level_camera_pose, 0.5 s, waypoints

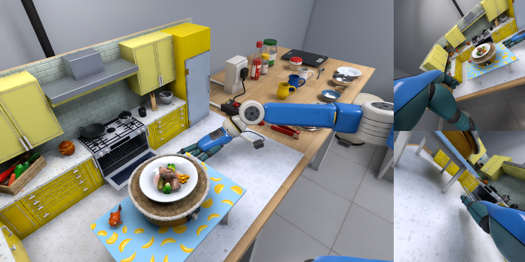R 9 542 495, -24 97 -7, -93 -25 -26, 28, tips 56 104 75, 26 141 101, 4 153 102. L 98 247 40, 0 100 0, 95 0 -30, 96, tips 15 12 123, 21 -106 124, 4 -106 125. Camera 536, -1 63 78, 100 2 0
R502635374476597493407475474028t500500500i500500500m500500500 L525562260500600500595500470096t500500500i500500500m500500500

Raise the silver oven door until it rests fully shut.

R493637371i501503497 L524562260500600500595500470096
